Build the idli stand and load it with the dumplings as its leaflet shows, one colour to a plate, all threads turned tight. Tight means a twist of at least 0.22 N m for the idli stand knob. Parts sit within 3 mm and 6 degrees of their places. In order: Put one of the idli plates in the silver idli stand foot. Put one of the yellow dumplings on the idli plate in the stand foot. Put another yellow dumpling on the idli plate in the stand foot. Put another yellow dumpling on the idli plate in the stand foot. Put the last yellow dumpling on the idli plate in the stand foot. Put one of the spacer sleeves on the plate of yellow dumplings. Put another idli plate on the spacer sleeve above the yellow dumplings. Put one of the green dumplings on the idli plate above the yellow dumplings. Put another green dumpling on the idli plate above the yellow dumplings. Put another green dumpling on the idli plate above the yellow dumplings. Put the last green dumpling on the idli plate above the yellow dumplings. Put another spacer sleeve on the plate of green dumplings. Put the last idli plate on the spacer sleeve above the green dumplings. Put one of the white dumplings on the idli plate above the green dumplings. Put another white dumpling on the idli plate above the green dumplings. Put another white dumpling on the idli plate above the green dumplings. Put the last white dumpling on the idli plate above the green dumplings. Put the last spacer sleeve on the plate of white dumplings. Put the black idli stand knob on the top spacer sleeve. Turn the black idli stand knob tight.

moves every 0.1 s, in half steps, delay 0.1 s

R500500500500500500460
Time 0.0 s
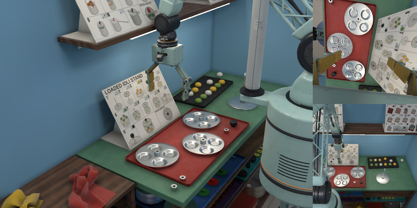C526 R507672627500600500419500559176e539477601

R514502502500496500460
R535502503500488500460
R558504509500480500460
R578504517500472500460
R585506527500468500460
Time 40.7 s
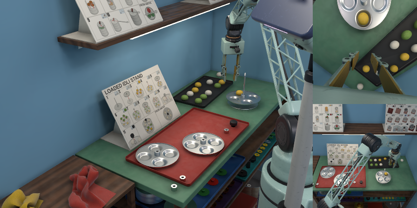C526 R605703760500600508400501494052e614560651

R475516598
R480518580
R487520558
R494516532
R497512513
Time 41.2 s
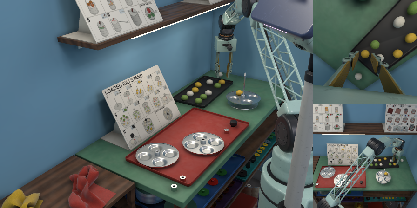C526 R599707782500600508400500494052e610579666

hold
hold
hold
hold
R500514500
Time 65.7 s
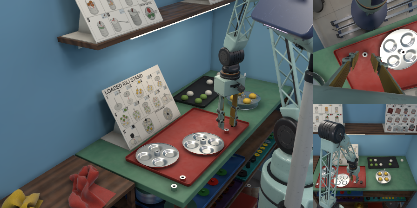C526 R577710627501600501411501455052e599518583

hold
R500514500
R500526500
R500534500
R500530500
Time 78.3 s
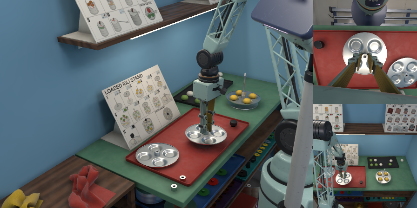C526 R551704608499600499430498428025e590516569

R557454586504520496500
R557454586506518495500
R557454588504518494500
R557454588504518494500
R557454588504518494500
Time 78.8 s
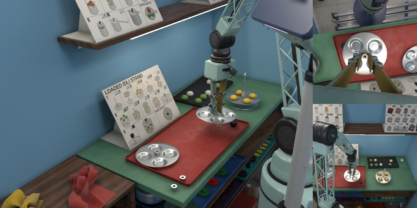C526 R565691631497600498419497441025e603513569

R557452586504518496500
R557454588504518496500
R557454588504518494500
R555454587502520495500
R555454587503520496500
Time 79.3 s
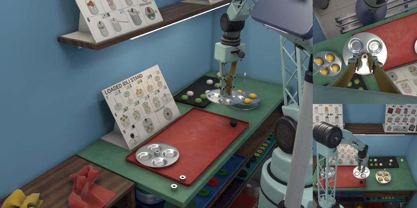C526 R580678654498600499411498455025e610514573

R556456588503518496500
R557458590503518496500
R557464592503518496500
R560470593504518496500
R561480595504520496500
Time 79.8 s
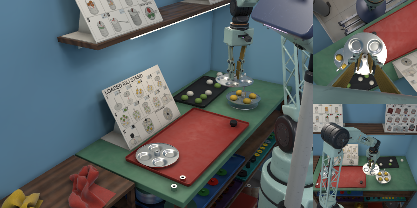C526 R595667677498600498404498471025e615516582

R561486595503520496500
R561496595503520496500
R559502591504518498500
R547510575505516497500
R535514556505512497500
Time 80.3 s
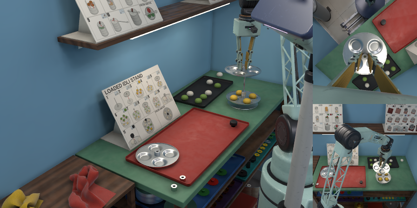C526 R611663701499600498401498488025e620522599

R517512529
R507508510
hold
hold
hold
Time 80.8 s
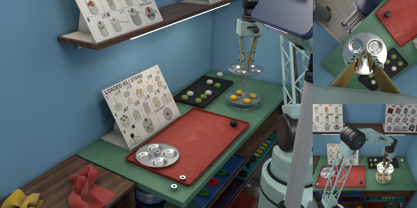C526 R616666709500600500400500494025e621525605

R500512500498502501500
R500522500
R500532500500502500500
R500534500
R500550500
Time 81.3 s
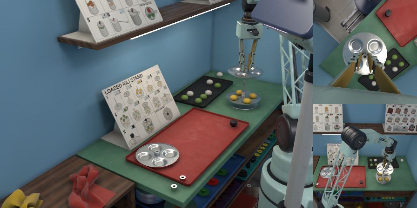C526 R616670709499600499400499495025e621526607

R500568500
R500580500
R500580500
R500570500
R500556500
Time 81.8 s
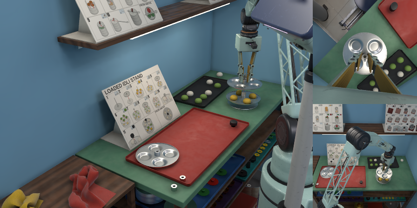C526 R616688709500600499400500495025e620531616

R500532500
R500512500
hold
R500500500
hold
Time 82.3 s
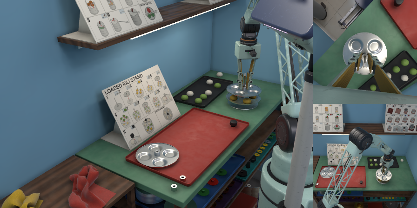C526 R616696709500600500400500495025e620534620

hold
R500500500500500500527
hold
hold
hold
hold
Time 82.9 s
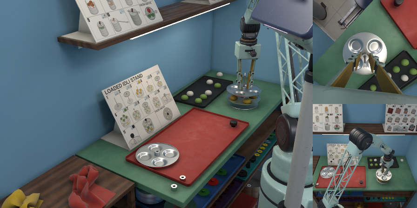C526 R616696709500600500400500495042e620534620

hold
hold
hold
R499476503
R492454511
R476452541502496499500
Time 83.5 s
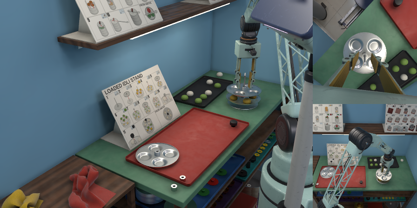C526 R616693709500600500400500495052e620533619

R455472572504494498500
R431502577504494500500
R414520561505494502500
R402536541507492501500
R396542525507492501500
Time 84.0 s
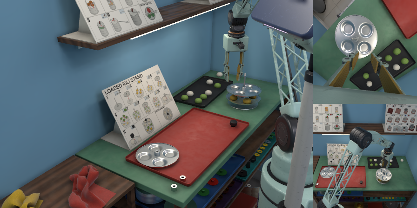C526 R600690725500600503400500490052e613537625

R394544515508494503500
R394546511508494503500
R396546507509494504500
R401546507509494504500
R420544505
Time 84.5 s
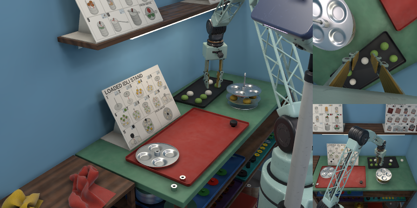C526 R572702728500600508401501485052e598544631

R441538503504496504500
R471524501
R489512501
R497506499
R500502500
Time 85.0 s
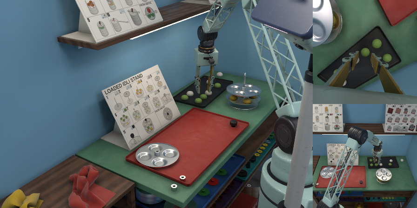C526 R562709729499599510402500483052e591548634

hold
R500500500500500500500
hold
hold
R500514500
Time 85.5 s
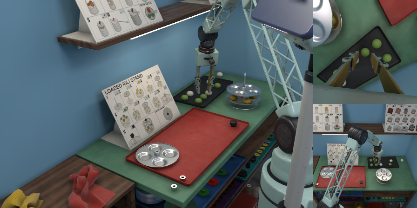C526 R562709728498599510402500483052e591548634

R498526501
R498534501
R500528500
R500520500
R500512500
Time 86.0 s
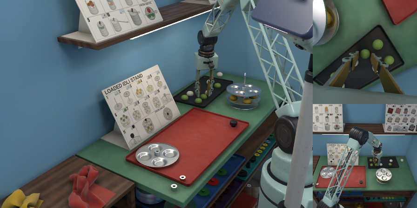C526 R562715729498599510402500483052e590551637

hold
R502502499
hold
R500500500
R500500500500500500483
R500500500
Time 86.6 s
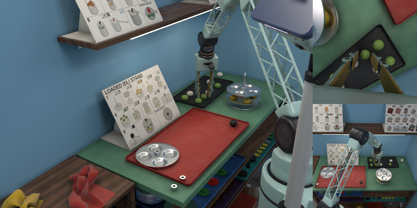C526 R562716729498599510402500483052e590552638

hold
hold
hold
hold
hold
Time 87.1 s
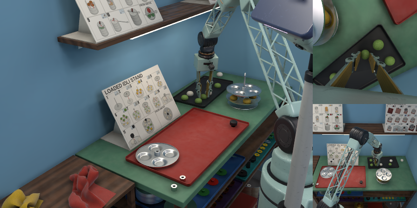C526 R562716729498599510402500483037e590552638

hold
R504478498
R513456495
R538438490500498500500
R563438486500496500500
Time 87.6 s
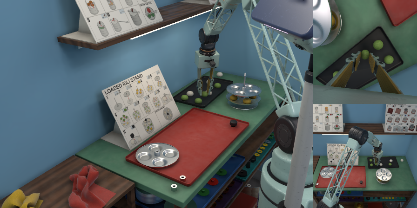C526 R564710728498599510402500482036e591549636

R580438480
R585442477500498500500
R588448478497496499500
R588448478497496499500
R590456479497496499500
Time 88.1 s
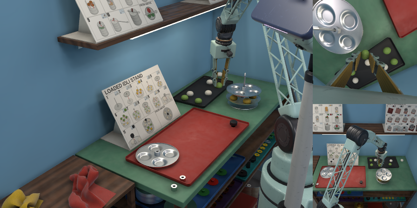C526 R585695723497599511402499479036e605538624

R589468477
R573490481498498496500
R552508487498498496500
R526514494
R510512497
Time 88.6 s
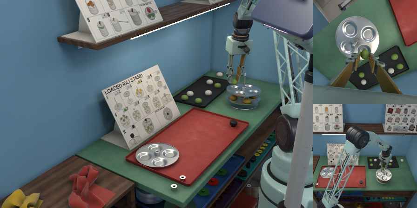C526 R604691718496599511403499476036e616532617

hold
hold
R500500500499500498500
hold
R500504500
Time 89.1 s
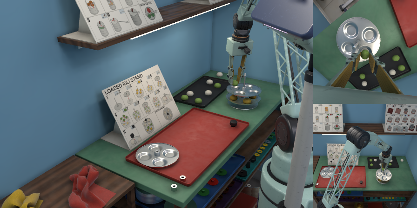C526 R604691718497599510403500476036e616533618

R500518500
R500532500
R500528500
R500512500
hold
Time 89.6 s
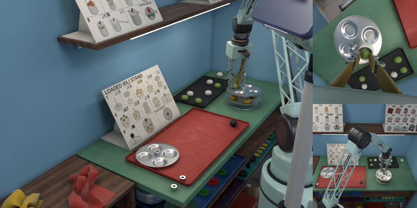C526 R604697718498599510403500476036e615535621

hold
R500500500500500500516
hold
hold
hold
hold
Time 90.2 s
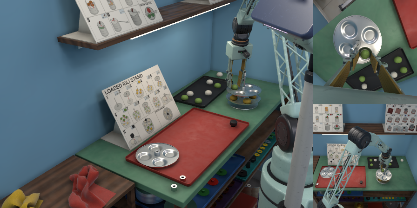C526 R604697718498599510403500476052e615535621

hold
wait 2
R498480501
R493460499
R465454497
R434470497
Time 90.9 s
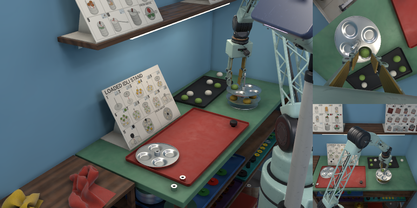C526 R604693718498599510403500476052e615533619

R412498495
R406520496
R404536497
R406540496
R410540494
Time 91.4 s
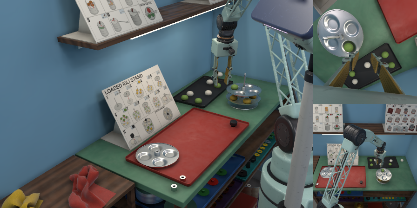C526 R582693717499600510403501477052e604534619

R410542494
R412542495
R417542495
R436538497
R456532497
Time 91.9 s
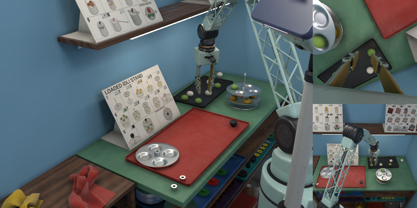C526 R559704715499600510403501477052e590541624

R479520499
R493510499
hold
hold
hold
